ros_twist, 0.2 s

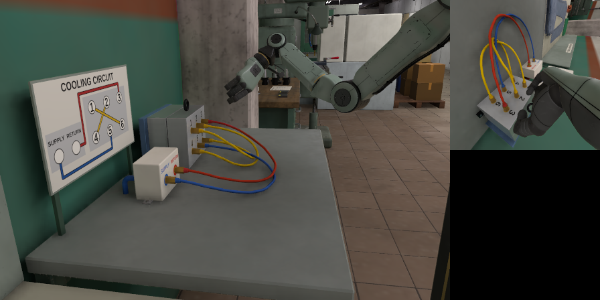R 592 475 1056, 47 65 -59, -88 42 -24, 26, tips 22 25 129, 22 88 131, 8 53 89, -14 48 79. Base. Camera -711 792 1277, 93 -21 -30, -23 -97 -3

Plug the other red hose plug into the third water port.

twist: {linear: {x: -0.023, y: -0.056, z: 0.035}, angular: {x: 0.00, y: 0.00, z: 0.00}}
gripper: {position: 0.027}
thumb: {thumb_x: 0.000, thumb_y: 0.000, thumb_z: 0.000}
index: {index_x: 0.000, index_y: 0.000, index_z: 0.000}
middle: {middle_x: 0.000, middle_y: 0.000, middle_z: 0.000}
ring: {ring_x: 0.000, ring_y: 0.000, ring_z: 0.000}
cmd_vel: {linear: {x: 0.000, y: 0.000}, angular: {z: 0.00}}
